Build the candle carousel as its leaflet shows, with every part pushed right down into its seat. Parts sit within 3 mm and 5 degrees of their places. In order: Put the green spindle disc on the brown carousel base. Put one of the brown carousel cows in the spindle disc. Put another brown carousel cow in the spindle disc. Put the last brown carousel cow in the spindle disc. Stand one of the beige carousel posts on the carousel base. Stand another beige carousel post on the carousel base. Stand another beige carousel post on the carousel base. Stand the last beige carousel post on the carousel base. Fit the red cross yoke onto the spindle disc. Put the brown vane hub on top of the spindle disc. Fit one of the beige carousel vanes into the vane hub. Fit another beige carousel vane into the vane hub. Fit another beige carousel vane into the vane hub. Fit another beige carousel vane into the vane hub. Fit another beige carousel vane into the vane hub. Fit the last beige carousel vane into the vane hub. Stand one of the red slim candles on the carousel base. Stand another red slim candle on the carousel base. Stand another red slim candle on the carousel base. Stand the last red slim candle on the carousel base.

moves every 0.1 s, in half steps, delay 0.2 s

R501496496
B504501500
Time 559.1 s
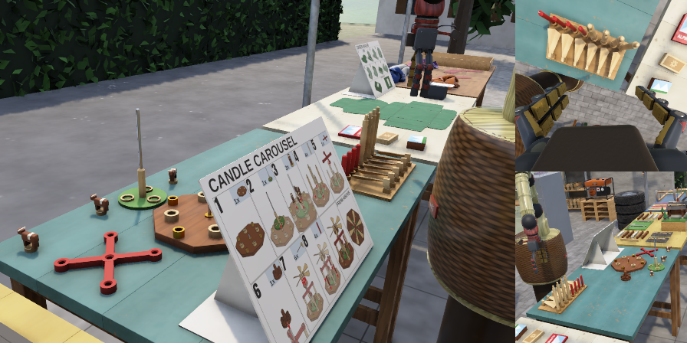C522 R614564574500600501516499599132e625418503

B512503500
R499498497 B522505500
R494498498 B527507500
B526507500
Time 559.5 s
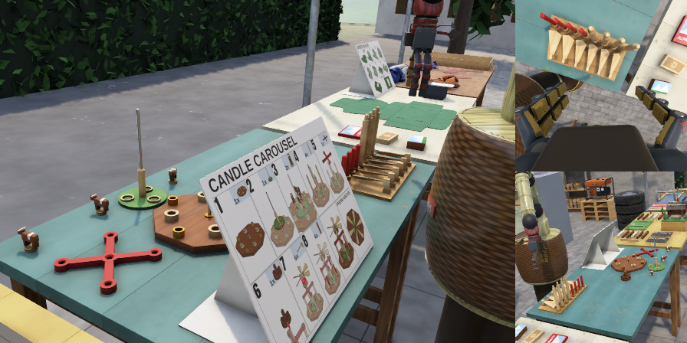C522 R612564574499600501516500599132e623418503

B519505500
hold
hold
hold
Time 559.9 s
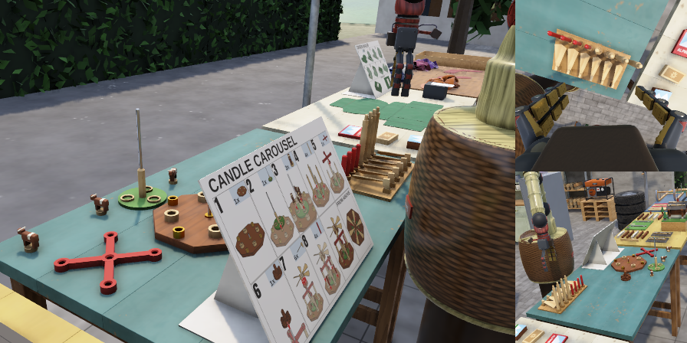C522 R600564573500600501516499599132e613418502

hold
hold
hold
hold
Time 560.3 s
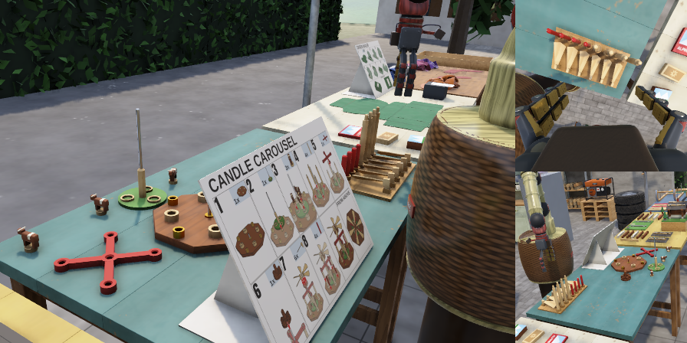C522 R603564573499600501516500599132e613418502

hold
hold
R503496497
hold
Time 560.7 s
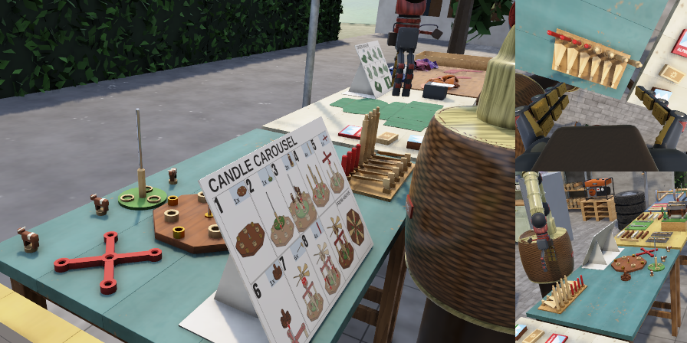C522 R601564573500600501516499599132e612418502

Re498506499
R501496498e499510496
Re501514492
Re501516490
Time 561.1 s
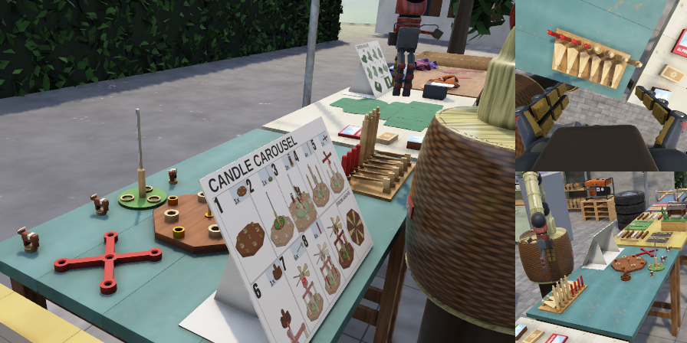C522 R601564573500600501516499599132e613418502

Re502518488
Re503520486
Re501522484
Re501524484
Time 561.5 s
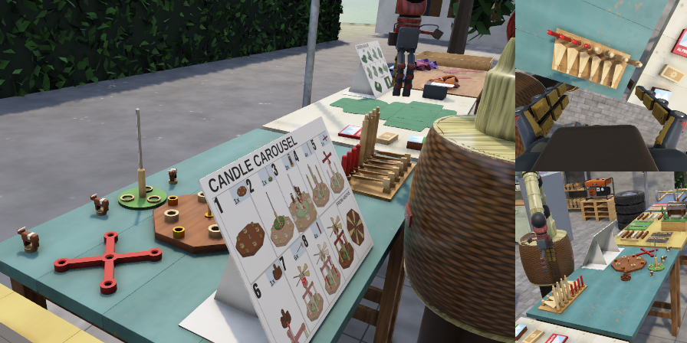C522 R602564573500600501516499599132e613421499

Re501524484
Re503524486
Re502524488
Re500524487
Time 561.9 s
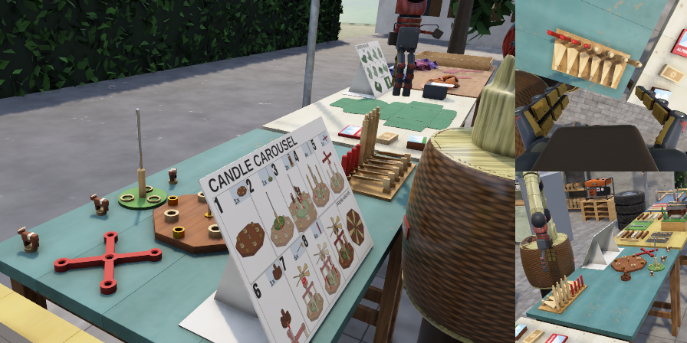C522 R602564573500600501516499599132e614425495

Re502524488
Re500524487
Re500524487
Re499524489
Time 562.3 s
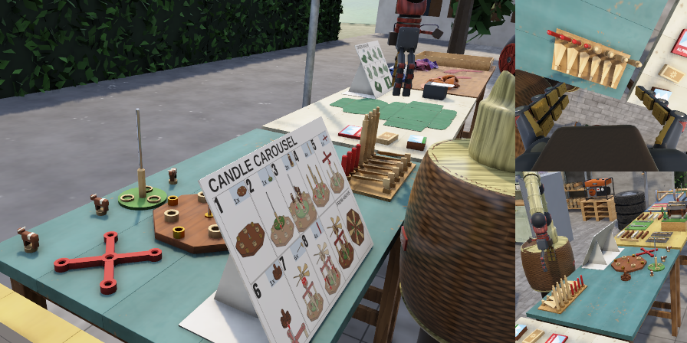C522 R602564573500600501516499599132e614430491

R503496499e501522490
Re501522492
Re501522492
Re501522492
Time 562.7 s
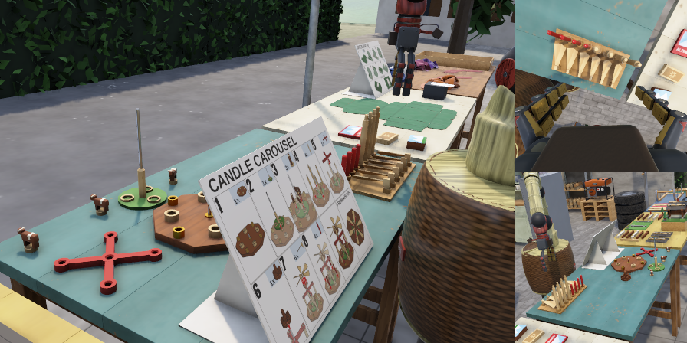C522 R602564573500600501516499599132e615434488

Re501522492
Re501522492
Re501522492
R501498498e500522494
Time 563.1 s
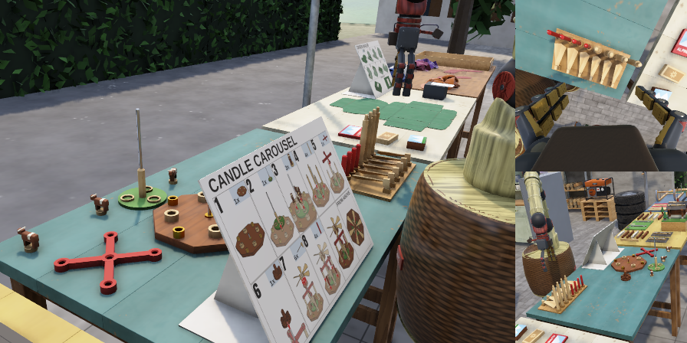C522 R602564573500600501516499599132e615438485

Re500522494
Re500522494
Re500520494
Re499518496
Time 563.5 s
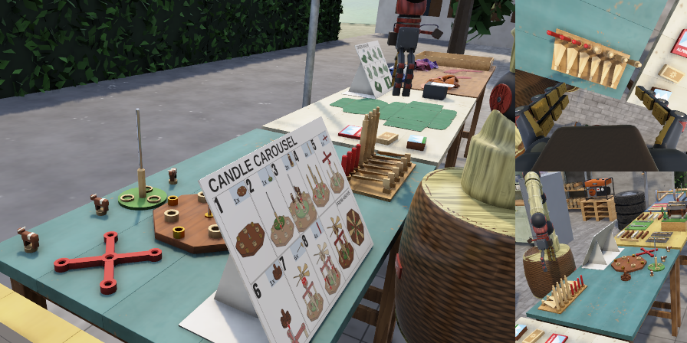C522 R601564573500600501516499599132e615442483

Re499518496
Re499520496
Re499518496
R503498499
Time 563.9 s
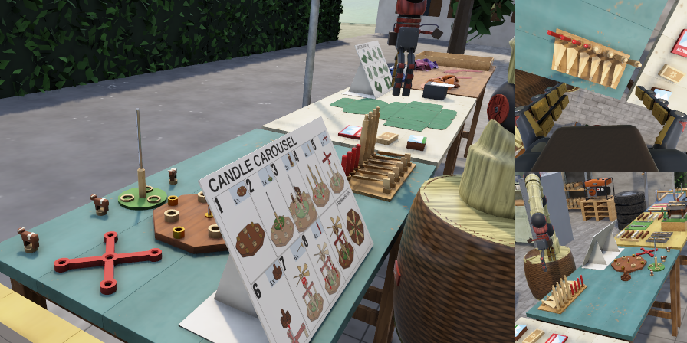C522 R601564573500600501516499599132e616446481

hold
hold
hold
hold
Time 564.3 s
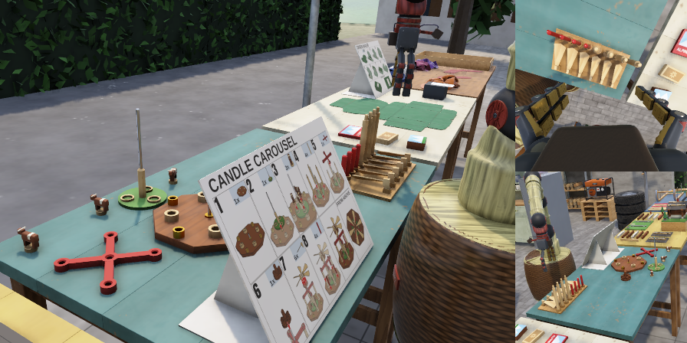C522 R602564573500600501516499599132e616448480

R494494475500502500460
R487490451500502500460
R477484425500504500460
R473480411500506500500
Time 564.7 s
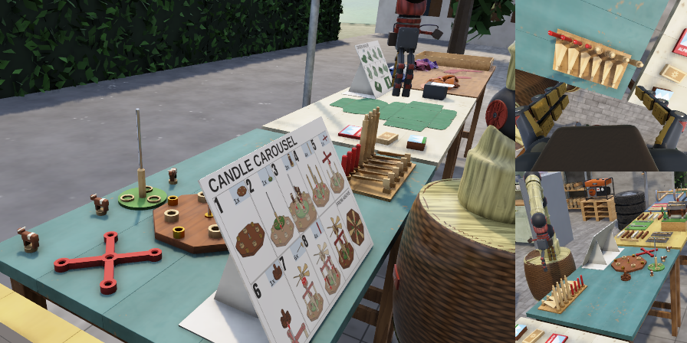C522 R601564571500600500517500599132e616448479

R468480401500506500500
R469482397498506499460
R467482396497506501460
R467480396497506501460
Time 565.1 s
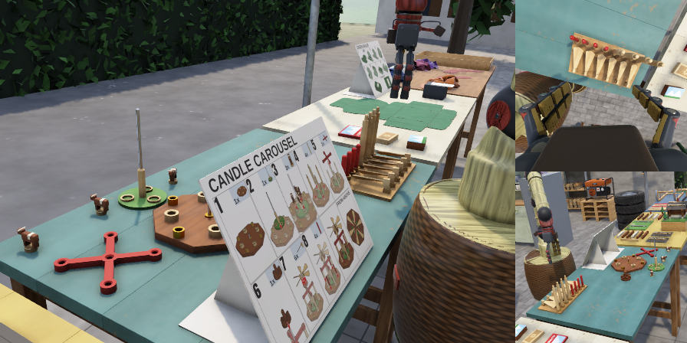C522 R595561552500600502521498598119e617444464

R467480396497506501460
R468480394497506501460
R468480394497506501460
R467480396497506501462
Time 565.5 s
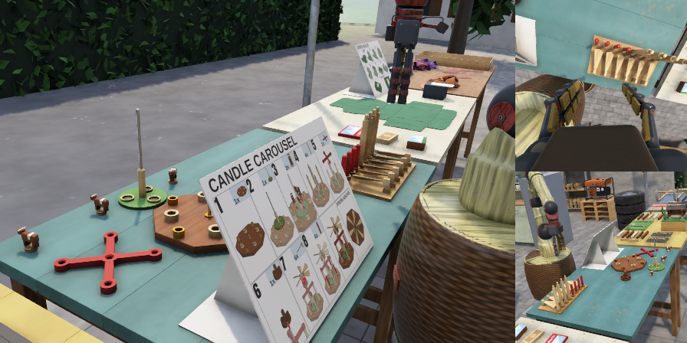C522 R588557532500600502525498597083e621442446

R503498499500500500500
hold
hold
hold
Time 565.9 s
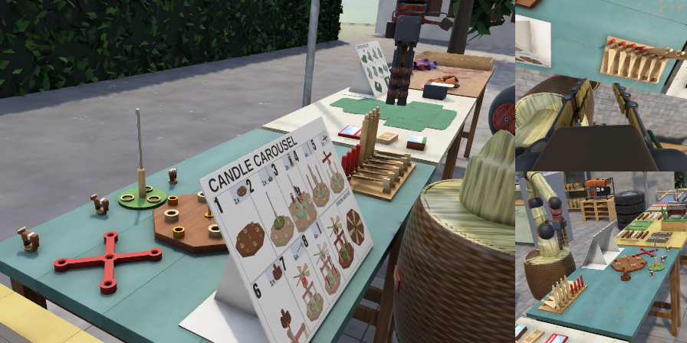C522 R585555521501600503527497596047e628443434

hold
R500496494
R478502495501498503500
R453510497503494505500
